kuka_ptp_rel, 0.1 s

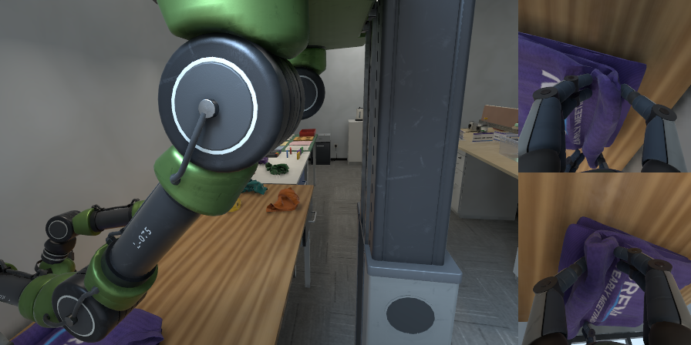R joints -16 45 40 10 -55 168, 713 -14 864, -17 0 -98, -88 -45 16, 34, tips 0 -28 146, 12 21 147, -12 25 147. L joints -4 37 55 -7 -63 -168, 713 189 866, -17 0 -99, 98 12 -17, 37, tips 0 28 145, 12 -25 147, -12 -25 147. Torso joints 659. Base. Camera -11 508 1411, 26 -93 -27, -97 -25 -6

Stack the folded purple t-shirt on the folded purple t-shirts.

R: PTP_REL {A1 -0.11, A2 -0.56, A3 1.01, A4 -0.28, A5 0.18, A6 -0.10}
R: GRIP(52.4)
R: SET_thumb({thumb_x 0.0, thumb_y 0.9, thumb_z -0.2})
L: PTP_REL {A1 -0.08, A2 -0.21, A3 0.36, A4 -0.31, A5 0.18, A6 0.20}
L: GRIP(52.2)
